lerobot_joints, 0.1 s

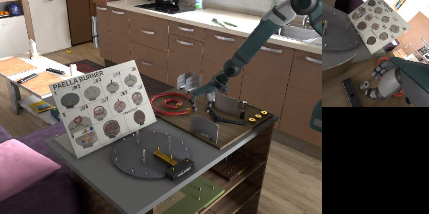R joints -27 41 107 -5 0, 570 278 80, -1 0 -100, 89 46 -1, 36, tips 15 21 125, 24 72 125, 7 73 125. Torso joints 653. Base. Camera -254 1258 751, 66 -59 -46, -66 -75 1
{"j1.pos": -27.1, "j2.pos": 40.5, "j3.pos": 107.5, "j4.pos": -4.6, "j5.pos": -0.1, "grip.pos": 38, "thumb_x.pos": 15.2, "thumb_y.pos": 21.1, "thumb_z.pos": 124.5, "index_x.pos": 23.5, "index_y.pos": 72.3, "index_z.pos": 125.4, "middle_x.pos": 6.5, "middle_y.pos": 72.8, "middle_z.pos": 125.4, "t1.pos": 653.3, "forward.pos": 0.0, "left.pos": 0.0, "turn_left.pos": 0.0}

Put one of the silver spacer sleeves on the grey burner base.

{"j1.pos": -27.2, "j2.pos": 44.2, "j3.pos": 106.9, "j4.pos": -7.8, "j5.pos": 0.0, "grip.pos": 38, "thumb_x.pos": 15.4, "thumb_y.pos": 20.7, "thumb_z.pos": 124.6, "index_x.pos": 23.5, "index_y.pos": 72.3, "index_z.pos": 125.3, "middle_x.pos": 6.5, "middle_y.pos": 72.8, "middle_z.pos": 125.4, "t1.pos": 653.4, "forward.pos": 0.0, "left.pos": 0.0, "turn_left.pos": 0.0}
